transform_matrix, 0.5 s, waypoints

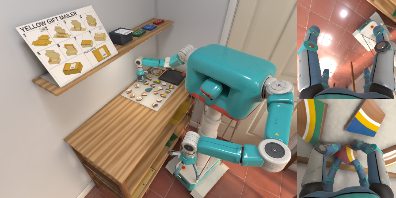R 70 -771 842, 0 -1 -100, 97 -26 0, 37, tips 0 -24 124, 26 0 124, 0 26 124, -24 0 124. L 462 139 952, 0 0 -100, 0 -100 0, 126, tips 0 73 123, 73 0 123, 0 -73 123, -73 0 123. Base. Camera 851 364 1797, -45 -60 -66, -77 63 -5
right matrix: 0.257 0.966 0.000 0.070 0.966 -0.257 -0.009 -0.771 -0.009 0.002 -1.000 0.842; gripper: 0.037; thumb: 0.000 -0.024 0.124; index: 0.026 0.000 0.124; middle: 0.000 0.026 0.124; ring: -0.024 0.000 0.124
left matrix: 1.000 0.000 -0.001 0.462 0.000 -1.000 0.000 0.139 -0.001 0.000 -1.000 0.952; gripper: 0.126; thumb: 0.000 0.073 0.123; index: 0.073 0.000 0.123; middle: 0.000 -0.073 0.123; ring: -0.073 0.000 0.123
base: 0.000 0.000 0.000

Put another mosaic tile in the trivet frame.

right matrix: 0.258 0.966 0.000 0.071 0.966 -0.258 -0.009 -0.772 -0.009 0.002 -1.000 0.842; gripper: 0.019; thumb: 0.000 -0.007 0.115; index: 0.002 0.000 0.111; middle: 0.000 0.001 0.111; ring: 0.000 0.000 0.111
